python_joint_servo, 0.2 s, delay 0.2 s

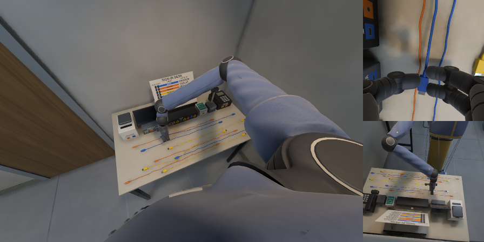R joints 78 30 -116 103 -56 -23 -23, 669 -95 53, 13 5 -99, -99 -6 -13, 7, tips 0 -16 158, 15 12 160, -15 16 160. Torso joints 929. Base. Camera 128 -35 937, 56 -23 -79, -38 -92 0
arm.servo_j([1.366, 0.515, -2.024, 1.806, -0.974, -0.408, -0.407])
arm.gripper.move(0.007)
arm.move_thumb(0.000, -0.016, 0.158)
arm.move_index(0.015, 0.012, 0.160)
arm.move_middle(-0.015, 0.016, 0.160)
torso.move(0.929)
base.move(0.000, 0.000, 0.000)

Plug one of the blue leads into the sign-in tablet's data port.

arm.servo_j([1.368, 0.506, -1.980, 1.826, -1.060, -0.436, -0.075])
arm.gripper.move(0.000)
arm.move_thumb(0.000, -0.007, 0.153)
arm.move_index(0.015, 0.005, 0.156)
arm.move_middle(-0.015, 0.007, 0.156)
